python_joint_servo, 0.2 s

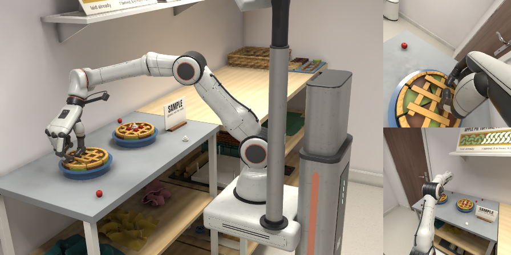R joints -15 34 69 13 89 -109, 636 298 910, -10 1 -100, 1 100 1, 0, tips 25 52 154, 26 80 157, 9 64 89, -15 60 80, -31 59 73. Torso joints 365. Base. Camera -468 1327 1564, 48 -80 -35, -86 -50 -4
arm.servo_j([-0.255, 0.599, 1.206, 0.226, 1.549, -1.908])
arm.gripper.move(0.000)
arm.move_thumb(0.025, 0.052, 0.154)
arm.move_index(0.026, 0.080, 0.157)
arm.move_middle(0.009, 0.064, 0.089)
arm.move_ring(-0.015, 0.060, 0.080)
arm.move_little(-0.031, 0.059, 0.073)
torso.move(0.365)
base.move(0.000, 0.000, 0.000)

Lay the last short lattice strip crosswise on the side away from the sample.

arm.servo_j([-0.252, 0.633, 1.159, 0.204, 1.598, -1.903])
arm.move_thumb(0.026, 0.058, 0.151)
arm.move_index(0.027, 0.073, 0.153)
arm.move_ring(-0.015, 0.060, 0.081)
arm.move_little(-0.030, 0.059, 0.073)
